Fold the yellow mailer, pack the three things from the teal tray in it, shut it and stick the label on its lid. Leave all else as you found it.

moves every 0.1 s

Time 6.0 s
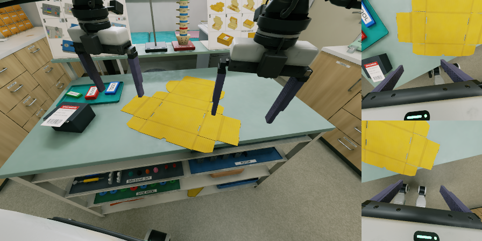C546 R539563313500600500598500478128e598506268 L451563341500600500598500478128e395506293

hold
R500497500 L500497500
R500490500e500491500 L500490500e500491500
R500482500e500482500 L500482500e500482500
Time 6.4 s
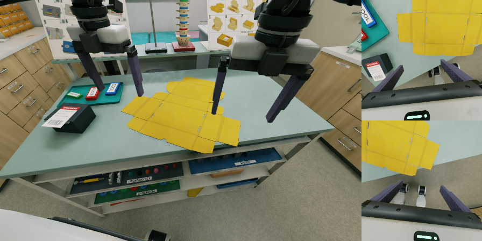C546 R539562313500600500598500478128e598507268 L451562341500600500598500478128e395507292

R500477500e500478500 L500476500e500478500
R500475500e499477500 L500475500e501478500
R500477500e499478500 L500478500e501478500
R500481500e500480500 L500481500e500480500
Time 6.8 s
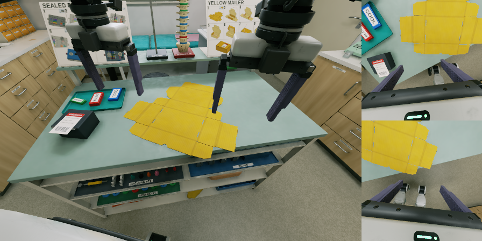C546 R539561313500600500598500478128e598506268 L451561341500600500598500478128e395507292

R500487500e501483501 L500487500e499482500
Re501491501 L500495500
hold
hold
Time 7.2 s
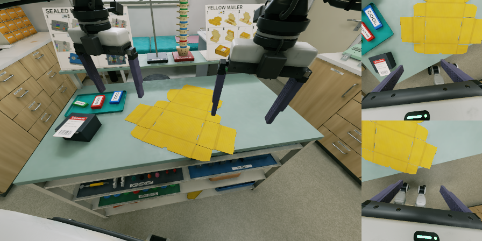C546 R539563313500600500598500478128e598506268 L451563341500600500598500478128e394506292

hold
hold
hold
B500500496
B500500490
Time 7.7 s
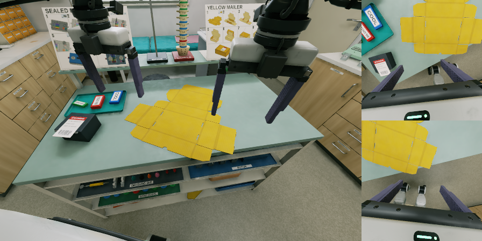C546 R539563313500600500598500478128e599506268 L451563341500600500598500478128e395506292

B500500483
B500500476
L501499500 B500500469
R501500500 B500500463
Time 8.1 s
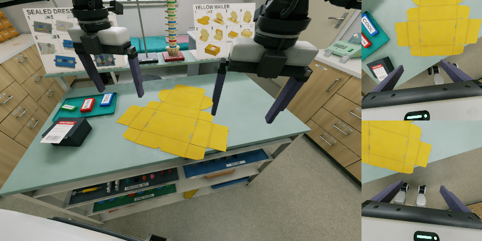C546 R539563313500600500598500478128e599506268 L451563341500600500598500478128e395506292

L501500500 B500500457
B500500451
B500500446
L501500500 B500500441
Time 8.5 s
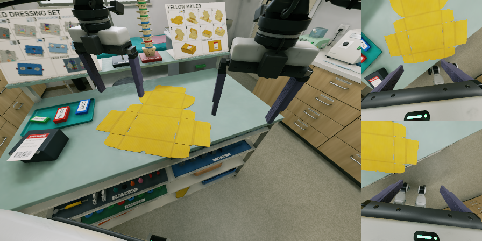C546 R539563313500600500598500478128e599506268 L451563341500600500598500478128e395506293

R501500499 B500500437
B500500433
B500500429
B500500425
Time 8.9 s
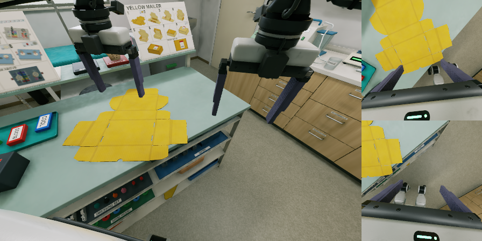C546 R539563312500600500598500478128e599506268 L452563341500600500598500478128e395506293

B500500422
B500500420
B500500419
B500500418
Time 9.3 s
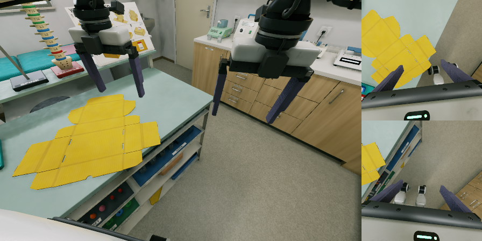C546 R539563312500600500598500478128e599506268 L451563341500600500598500478128e395506293

B500500417
B500500417
B500500418
B500500419
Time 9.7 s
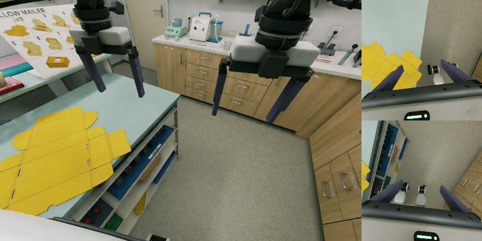C546 R539563312500600500598500478128e599506268 L451563341500600500598500478128e395506293

B500500421
B500500424
B500500426
B500500429
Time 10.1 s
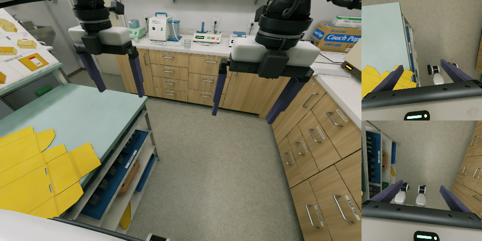C546 R539563312500600500598500478128e599506268 L451563341500600500598500478128e395506293

B500500433
B500500438
B500500443
B500500448
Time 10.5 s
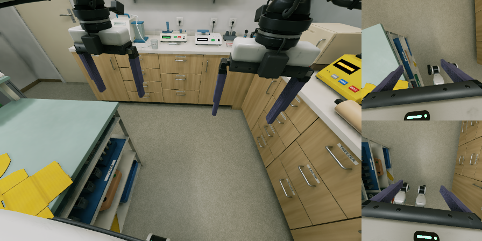C546 R539563312500600500598500478128e599506268 L451563341500600500598500478128e395506293

B500500453
R499500500 B500500458
L499500500 B500500464
B500500471
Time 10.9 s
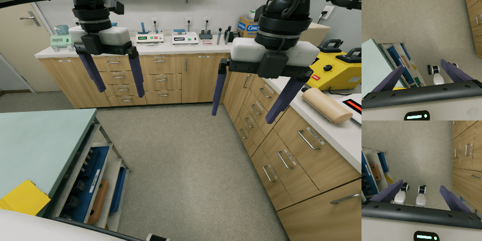C546 R539563312500600500598500478128e599506268 L451563341500600500598500478128e395506293

B500500478
B500500485
R499500501 L499500500 B500500492
B498500497
